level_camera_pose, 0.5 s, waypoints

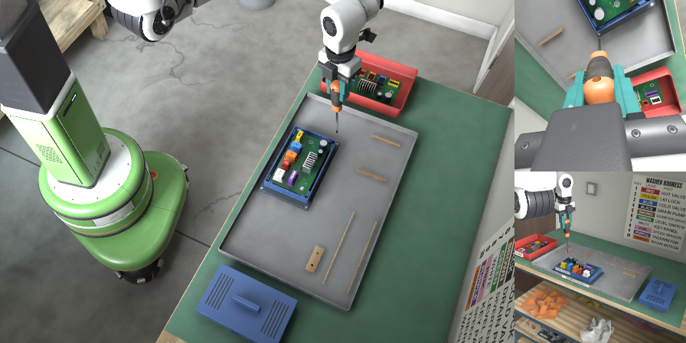R 200 953 797, 10 99 -6, -70 11 71, 31. Base. Camera 1187, -1 86 51, 100 1 0
R550738449510599494430511571031 B500500500

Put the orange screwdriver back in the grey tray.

R563741452523596487403524508000
